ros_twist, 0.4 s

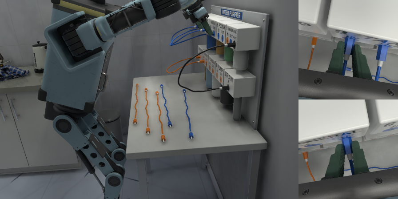R 584 6 345, 49 2 -87, 3 -100 -1, 15. L 580 201 345, 49 0 -87, 1 -100 0, 15. Base. Camera 304 -1186 529, -2 92 -39, 100 -1 -7

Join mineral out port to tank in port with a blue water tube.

right_twist: {linear: {x: -0.003, y: 0.000, z: 0.000}, angular: {x: 0.00, y: 0.01, z: 0.00}}
right_gripper: {position: 0.025}
left_twist: {linear: {x: -0.003, y: 0.000, z: 0.000}, angular: {x: 0.00, y: -0.01, z: 0.00}}
left_gripper: {position: 0.025}
cmd_vel: {linear: {x: -0.001, y: 0.000}, angular: {z: 0.001}}
